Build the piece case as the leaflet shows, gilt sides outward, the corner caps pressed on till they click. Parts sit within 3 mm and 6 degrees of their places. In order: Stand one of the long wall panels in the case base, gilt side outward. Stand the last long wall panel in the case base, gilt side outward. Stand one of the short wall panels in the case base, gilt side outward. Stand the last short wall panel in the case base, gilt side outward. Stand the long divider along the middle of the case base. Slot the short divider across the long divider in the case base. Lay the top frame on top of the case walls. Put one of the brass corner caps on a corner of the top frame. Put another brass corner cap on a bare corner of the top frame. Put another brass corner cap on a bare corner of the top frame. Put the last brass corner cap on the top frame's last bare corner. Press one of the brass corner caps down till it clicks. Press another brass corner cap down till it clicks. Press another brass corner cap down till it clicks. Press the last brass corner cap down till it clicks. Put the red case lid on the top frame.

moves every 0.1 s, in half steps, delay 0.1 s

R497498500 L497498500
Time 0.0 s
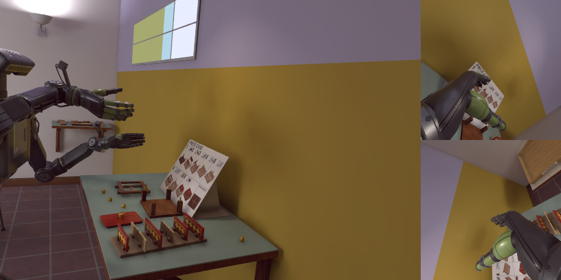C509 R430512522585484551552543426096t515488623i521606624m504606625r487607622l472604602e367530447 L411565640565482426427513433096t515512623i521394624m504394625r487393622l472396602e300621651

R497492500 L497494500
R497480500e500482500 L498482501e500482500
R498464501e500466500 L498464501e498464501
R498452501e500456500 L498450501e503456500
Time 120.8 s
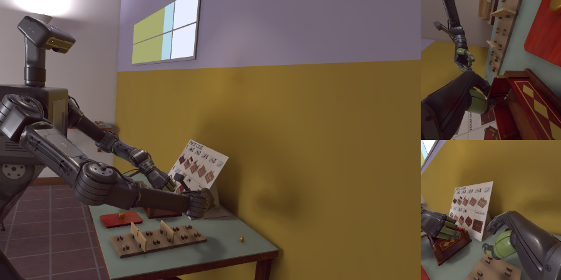C509 R493601532461560570568467566030t515525624i524570626m506570626r490540566l478539560e433562448 L470615571562576519461509592001t514462624i522445626m505445625r490459566l478461560e380573639

L497516500
L497510500
L497504500
hold
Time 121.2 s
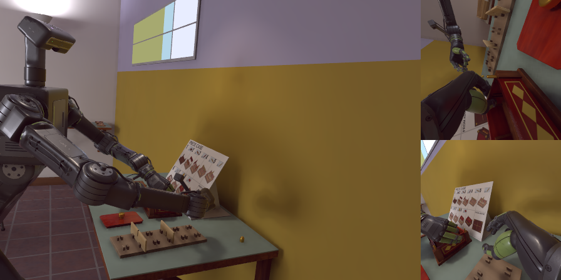C509 R493601532461560570568467566030t515525624i524570626m506570626r490540566l478539560e433562448 L470619571562576519461509592001t514462624i522445626m505445625r490459566l478461560e379575638

hold
Lt499499500i499500499m499501500
Li499500500m500501500
Lt500501500i500499500m500499500
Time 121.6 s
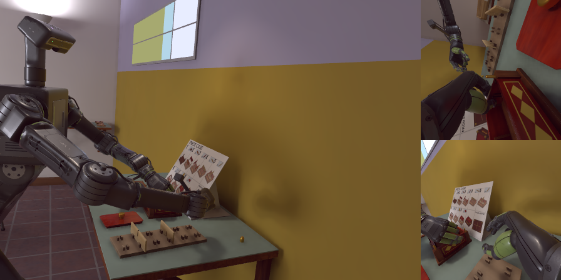C509 R493601532461560570568467566030t515525624i524570626m506570626r490540566l478539560e433562448 L470619571562576519461509592003t513463624i521445626m504444625r490459566l478461560e379575638

Lt500502499i500497500m500497499
Lt500504500i500495500m500495500
L500498500t501509500i501491500m501492500
Lt501506500
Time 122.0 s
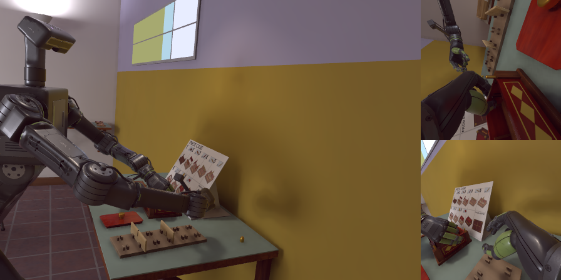C509 R493601532461560570568467566030t515525624i524570626m506570626r490540566l478539560e433562448 L470619571562576519461509592010t513466624i521441626m504440625r490459566l478461560e379575638

Li502496500m501497500
L497498500t501501500m501499500
hold
hold
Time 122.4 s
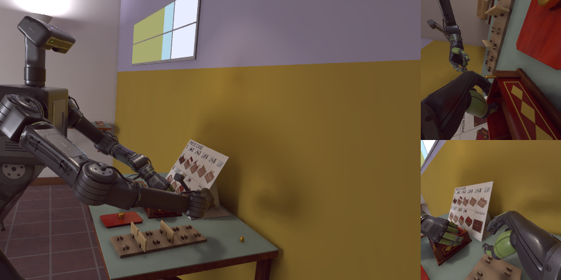C509 R493601532461560570568467566030t515525624i524570626m506570626r490540566l478539560e433562448 L470619571562576519461509592021t515471624i523435626m506435625r490459566l478461560e379575638

hold
hold
L497492500
L497482500
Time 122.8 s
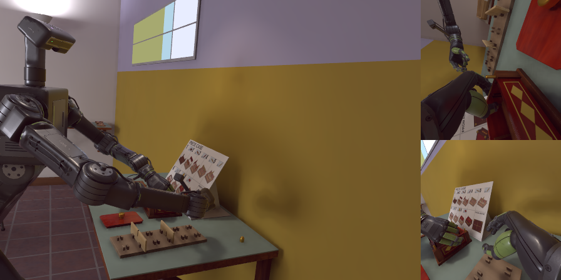C509 R493601532461560570568467566030t515525624i524570626m506570626r490540566l478539560e433562448 L470619571562576519461509592021t515471624i523435626m506435625r490459566l478461560e379575638

L497468500500502500500
L497458497500504500500e514470514
L495452488498510501500
L492452478500518503500
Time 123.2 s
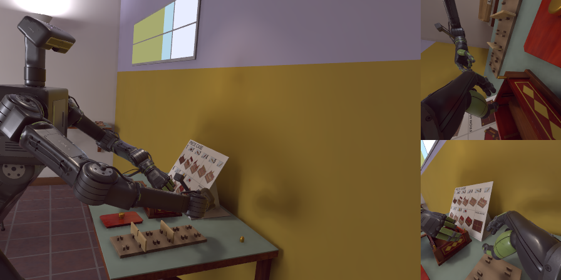C509 R493601532461560570568467566030t515525624i524570626m506570626r490540566l478539560e433562448 L470612570562576517463509592021t515471624i523435626m506435625r490459566l478461560e381571640

L488462461501528504500
L485474445502538506500
L482482429502546509500
L480488420502550509500
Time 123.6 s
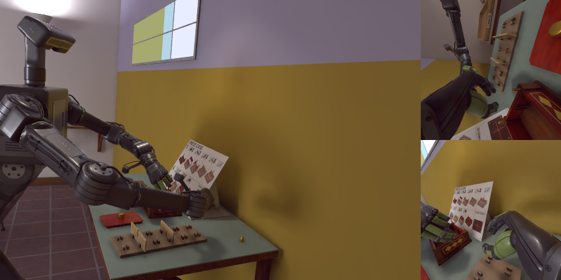C509 R493601532461560570568467566030t515525624i524570626m506570626r490540566l478539560e433562448 L467605560562579503486507599021t515471624i523435626m506435625r490459566l478461560e388562641

L478490414504552507500
L477492410504552507500
L476494408504552507500
L476494408505552506500
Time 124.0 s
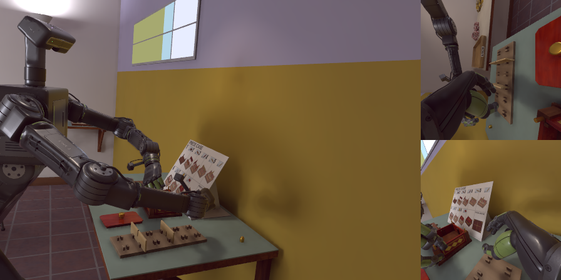C509 R493601532461560570568467566030t515525624i524570626m506570626r490540566l478539560e433562448 L463604540554582483524505597021t515471624i523435626m506435625r490459566l478461560e401553634

L477496407505552506500
L478498409505552506500
L478500411507552505500
L479502419507550502500
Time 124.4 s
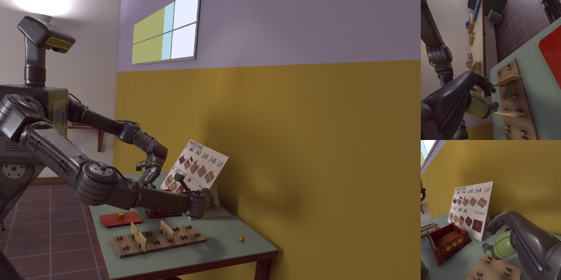C509 R493601532461560570568467566030t515525624i524570626m506570626r490540566l478539560e433562448 L458604519540586467560503580021t515471624i523435626m506435625r490459566l478461560e412555616

L482508429507546502500
L485514442507540502500
L489518459504530502500
L494520477503520500500
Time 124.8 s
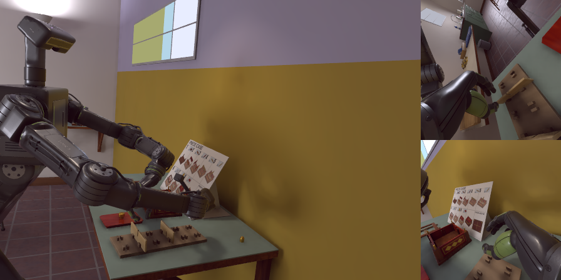C509 R493601532461559570568467566030t515525624i524570626m506570626r490540566l478539560e433562448 L454607503526588461583501556021t515471624i523435626m506435625r490459566l478461560e419556595

L495518491
L496512498
L498506501499500498500
hold
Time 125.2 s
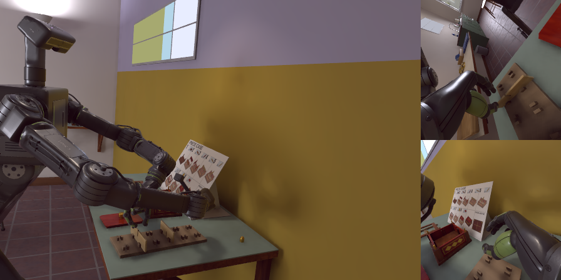C509 R493601532461560570568467566030t515525624i524570626m506570626r490540566l478539560e433562448 L453611501524588460586500551021t515471624i523435626m506435625r490459566l478461560e419558588

L497498503500500500500
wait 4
L498498504
hold
hold
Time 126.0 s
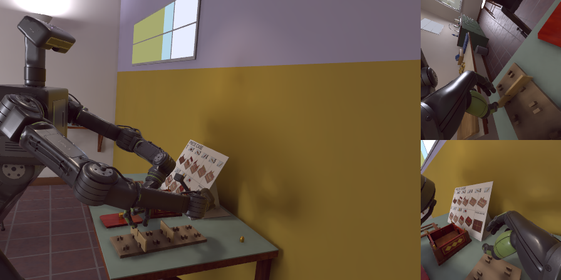C509 R493601532461559570568467566030t515525624i524570626m506570626r490540566l478539560e433562448 L453611501524588460586500551021t515471624i523435626m506435625r490459566l478461560e419558588

hold
L498504501
L500510500
L500520497500498500500
L502528496
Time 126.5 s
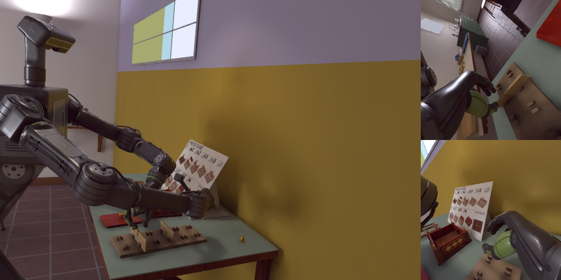C509 R493601532461560570568467566030t515525624i524570626m506570626r490540566l478539560e433562448 L454612501524588460586500551021t515471624i523435626m506435625r490459566l478461560e419559588

L502530499e497508484
L498526501
L498518501
L498512501
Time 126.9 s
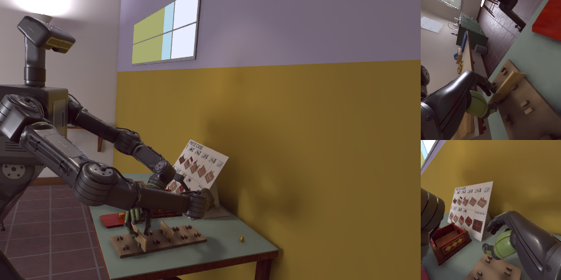C509 R493601532461559570568467566030t515525624i524570626m506570626r490540566l478539560e433562448 L455619501524588460586500552021t515471624i523435626m506435625r490459566l478461560e418561585

hold
L496498501
hold
hold
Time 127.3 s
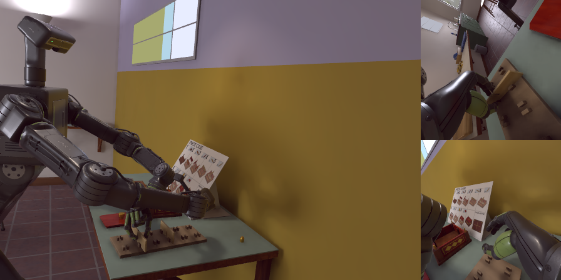C509 R493601532461560570568467566030t515525624i524570626m506570626r490540566l478539560e433562448 L455621501524588460586500552021t515471624i523435626m506435625r490459566l478461560e418562584

Lt501493500i498507499m498507500
Lt501490500i498506500m498506501
Li499506500m498506501
Lt500495500i499506499m500506499
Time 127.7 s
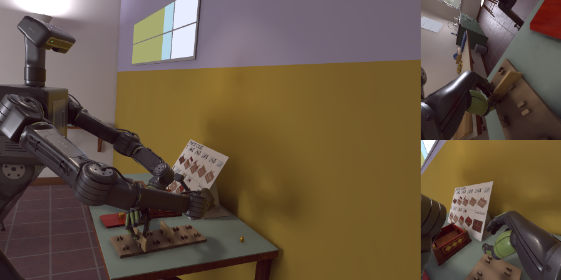C509 R493601532461560570568467566030t515525624i524570626m506570626r490540566l478539560e433562448 L454621501524588460586500552008t516464624i522440626m504441626r490459566l478461560e418562585

Li499505499
Lm500503499
Lt499497500i500504500m500503500
Lt499495499i500506499
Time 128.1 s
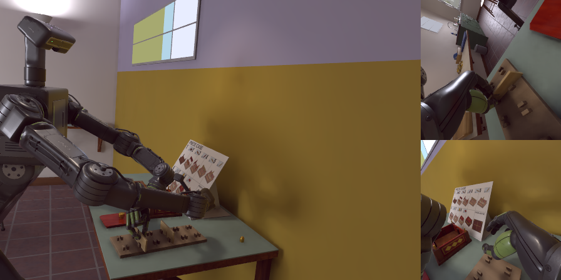C509 R493601532461560570568467566030t515525624i524570626m506570626r490540566l478539560e433562448 L454621501524588460586500552003t516463625i521445625m504445625r490459566l478461560e418562585

Lt499494499m500503500
Lt499492498m500503499
Lt500490497i500505498m500503498
Lt500490496i500504498m500502497
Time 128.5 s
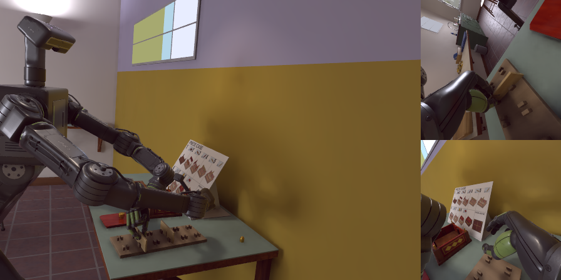C509 R493601532461560570568467566030t515525624i524570626m506570626r490540566l478539560e433562448 L454621501524588460586500552001t515462625i521446626m504446626r490459566l478461560e418562585

hold
L498496501
L498492501
L498490501
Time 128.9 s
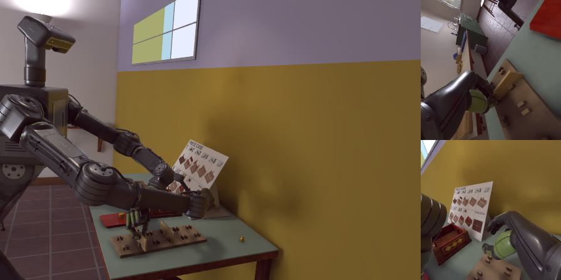C509 R493601532461559570568467566030t515525624i524570626m506570626r490540566l478539560e433562448 L455621501524588460586500552001t515461624i522445625m504445625r490459566l478461560e418562584

L497486503
L497474503
L498460504
L498444510
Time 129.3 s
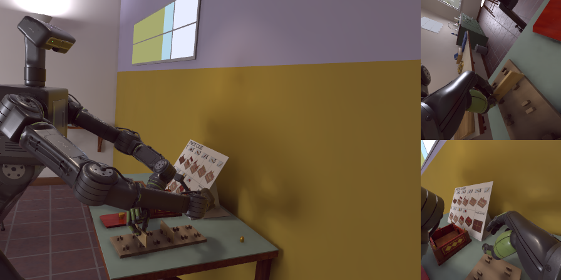C509 R493601532461559570568467566030t515525624i524570626m506570626r490540566l478539560e433562448 L455616501524588460586500552001t515461624i522445625m504445625r490459566l478461560e418561585

L497434521
L499434543500502500500e507466543
L503442566500504500500e505466553
L502456587500504500500e495478566
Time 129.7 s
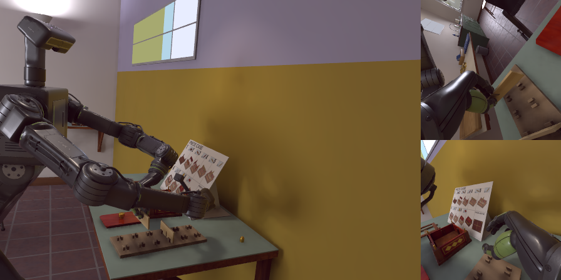C509 R493601532461559570568467566030t515525624i524570626m506570626r490540566l478539560e433562448 L455605505524588460586500551001t515461624i522445625m504445625r490459566l478461560e420555593

L502468600500504500500e486488571
L502478605500506500500e482488569
L503484607500506500500
L503490607
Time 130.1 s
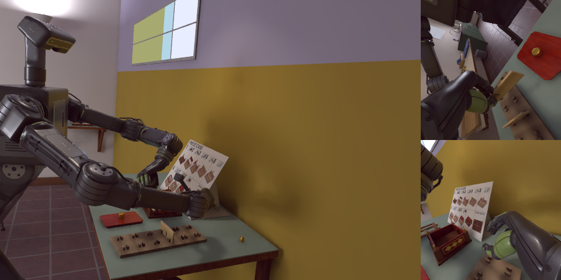C509 R493601532461560570568467566030t515525624i524570626m506570626r490540566l478539560e433562448 L456597529523588459588500548001t515461624i522445625m504445625r490459566l478461560e417551609

L504494608501504502500
L504498608500506500500e476492549
L504502608500506500500e476488546
L504506608501504502500
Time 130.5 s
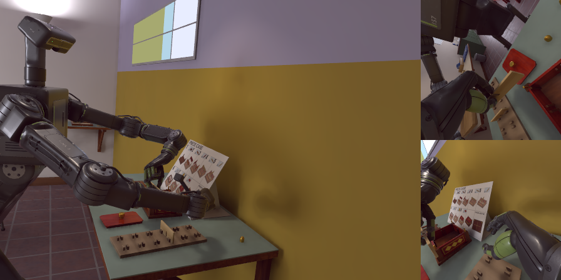C509 R493601532461560570568467566030t515525624i524570626m506570626r490540566l478539560e433562448 L457596553521588458589500545001t515461624i522445625m504445625r490459566l478461560e411549622

L503512607501504502500
L504520598500506500500
L504528586
L501530564503504500500
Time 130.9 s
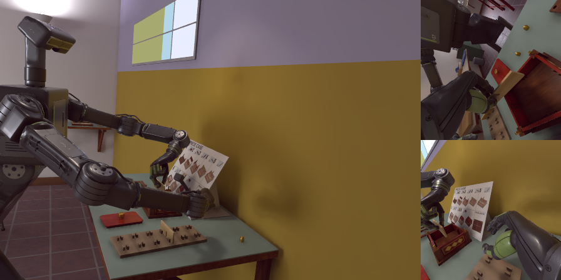C509 R493601532461560570568467566030t515525624i524570626m506570626r490540566l478539560e433562448 L459600575519588457591500541001t515461624i522445625m504445625r490459566l478461560e406549630

L499528543e502500499
L498522520
L499512506500500500500
hold
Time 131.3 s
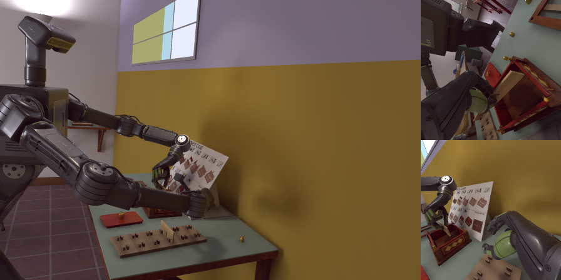C509 R493601532461560570568467566030t515525624i524570626m506570626r490540566l478539560e433562448 L459606584519589457592500540001t515461624i522445625m504445625r490459566l478461560e405550631

hold
L497498500
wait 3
L497498497
hold
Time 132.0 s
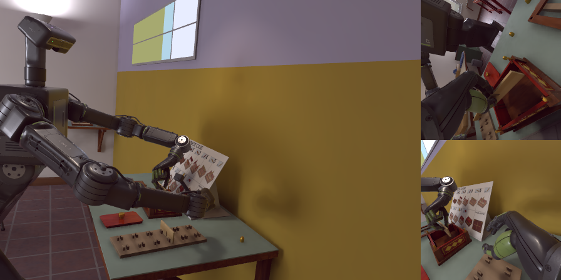C509 R493601532461560570568467566030t515525624i524570626m506570626r490540566l478539560e433562448 L459606584518589457592500540001t515461624i522445625m504445625r490459566l478461560e405551631

hold
hold
L499498498504500502500
L500498497508500504500
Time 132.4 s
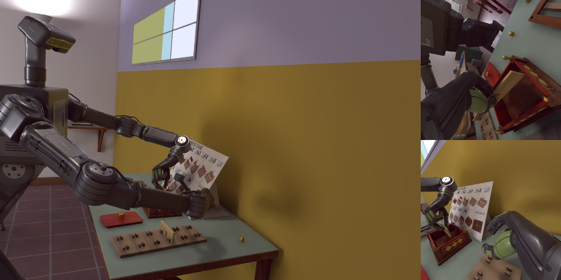C509 R493601532461560570568467566030t515525624i524570626m506570626r490540566l478539560e433562448 L459606583518589458592501540001t515461624i522445625m504445625r490459566l478461560e405551631

L500496497511500507500
L500496497509498508500
L499500498
L497502500
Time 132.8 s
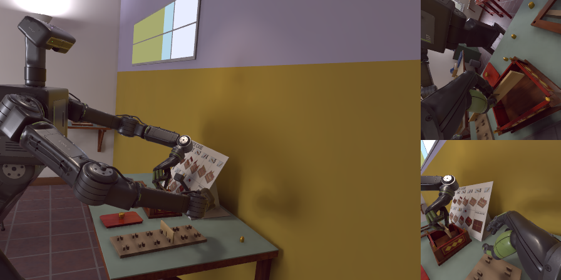C509 R493601532461560570568467566030t515525624i524570626m506570626r490540566l478539560e433562448 L460606583514592464591502541001t515461624i522445625m504445625r490459566l478461560e407550628

L496506501
L497508500
L499506498
L499502496
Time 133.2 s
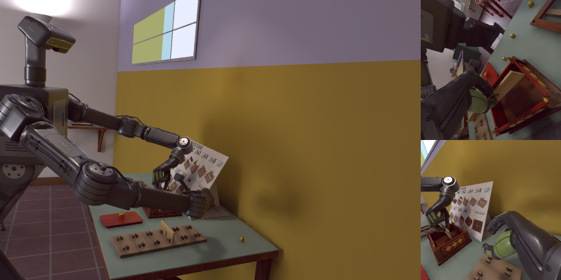C509 R493601532461560570568467566030t515525624i524570626m506570626r490540566l478539560e433562448 L460608583514592464591502541001t515461624i522445625m504445625r490459566l478461560e407550628

L499504496
L497506500499500498500
L495504504495500497500
L497502505495500497500
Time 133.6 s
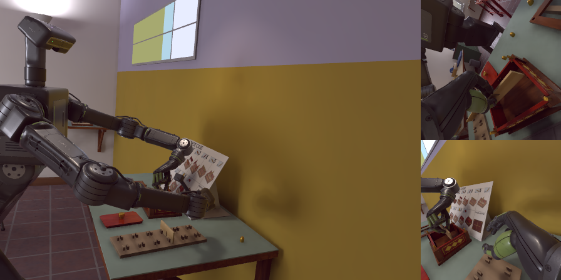C509 R493601532461560570568467566030t515525624i524570626m506570626r490540566l478539560e433562448 L460610582515592463591502541001t515461624i522445625m504445625r490459566l478461560e408551627

L497502503496500498500
L496502501
L497504500
L497504500
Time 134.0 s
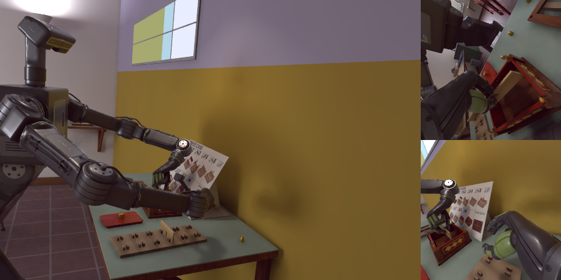C509 R493601532461560570568467566030t515525624i524570626m506570626r490540566l478539560e433562448 L460611583516590460591502541001t515461624i522445625m504445625r490459566l478461560e406552628

L497506500
L497506500
hold
hold
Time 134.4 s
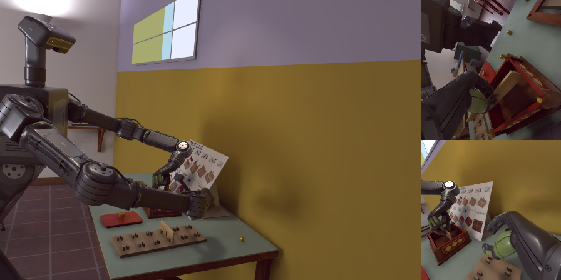C509 R493601532461560570568467566030t515525624i524570626m506570626r490540566l478539560e433562448 L460612583516590460591502541001t515461624i522445625m504445625r490459566l478461560e406553627

hold
L498502501
L498508501
L497516500
L497520500
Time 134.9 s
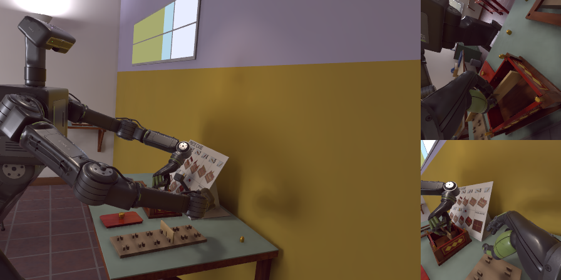C509 R493601532461560570568467566030t515525624i524570626m506570626r490540566l478539560e433562448 L460613583516590460591502541001t515461624i522445625m504445625r490459566l478461560e407553627

L497522500
L497522500
L497516500
L497512500
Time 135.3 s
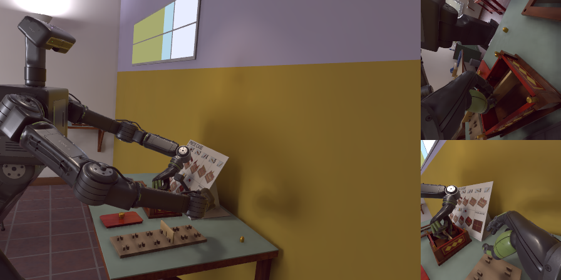C509 R493601532461560570568467566030t515525624i524570626m506570626r490540566l478539560e433562448 L460619583516591460591502541001t515461624i522445625m504445625r490459566l478461560e407556625

L497506500
L497502500
hold
hold
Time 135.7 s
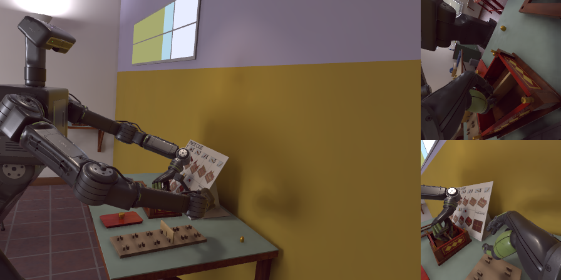C509 R493601532461560570568467566030t515525624i524570626m506570626r490540566l478539560e433562448 L460621583516590460591502541001t515461624i522445625m504445625r490459566l478461560e407557624

hold
Lt499500500i499500500m500501500
Lt500499500i500501500m500501500
Lt500502500i500498500m500498500
Lt500503500i500496500m500496500
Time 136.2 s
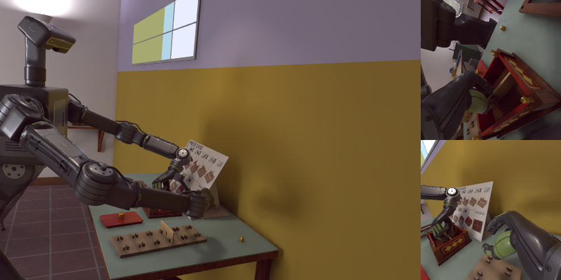C509 R493601532461560570568467566030t515525624i524570626m506570626r490540566l478539560e433562448 L460621583516591460591502541002t515462624i521445626m504444625r490459566l478461560e407557624

L498492501t500509500i500489501m500490500
L498482501i501492500m501493500
L497466500i502496499m502496500e502480509
L496454498500496500500
